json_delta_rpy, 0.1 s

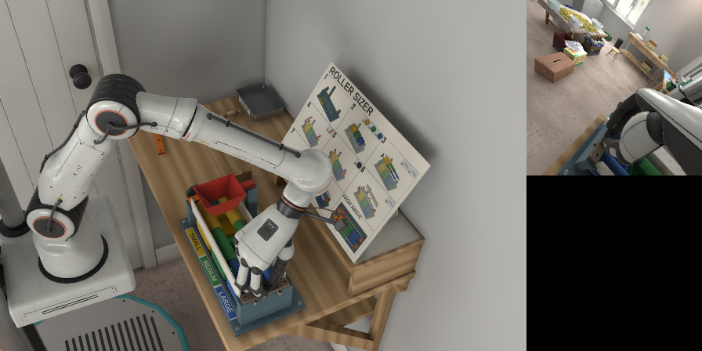R 455 -303 120, 0 1 -100, -96 -29 -1, 20, tips 22 46 176, 34 87 177, 8 88 177, -14 58 83, -30 58 75. Base. Camera 135 -995 1232, 28 65 -71, 92 -39 2

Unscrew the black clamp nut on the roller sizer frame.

{"arm": {"rotation": {"roll": 0.0, "pitch": 0.1, "yaw": 11.7}, "grip": 0.04, "ring": {"ring_x": -0.5, "ring_y": 0.5, "ring_z": -1.4}, "little": {"little_x": -0.3, "little_y": 0.6, "little_z": -1.1}}}
